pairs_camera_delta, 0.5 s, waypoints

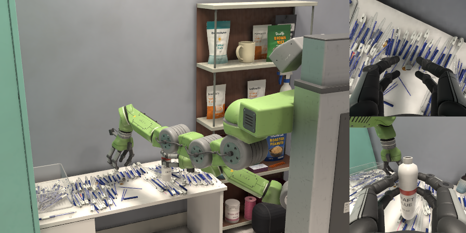R -30 163 1886, -77 -9 63, 64 -24 73, 34, tips 19 -24 146, 18 26 146, -18 25 146, -18 -24 145. L -247 208 1986, -21 85 48, 68 -22 70, 34, tips 18 25 146, 18 -25 147, -18 -25 147, -18 25 147. Camera 867, -1 -96 -29

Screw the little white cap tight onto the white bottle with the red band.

R: position x=+0 y=+0 z=+0 rotation rx=+0.0 ry=+0.4 rz=+0.1 grip=-15 thumb thumb_x=+0 thumb_y=+33 thumb_z=-16 index index_x=-1 index_y=-48 index_z=-28 middle middle_x=-1 middle_y=-48 middle_z=-29 ring ring_x=-1 ring_y=+44 ring_z=-26 | L: position x=+2 y=+19 z=+7 rotation rx=+0.5 ry=-0.7 rz=+0.4 grip=-1 thumb thumb_x=+0 thumb_y=-1 thumb_z=+0 index index_x=+0 index_y=+1 index_z=+0 middle middle_x=+0 middle_y=+1 middle_z=+0 ring ring_x=+0 ring_y=-1 ring_z=+0
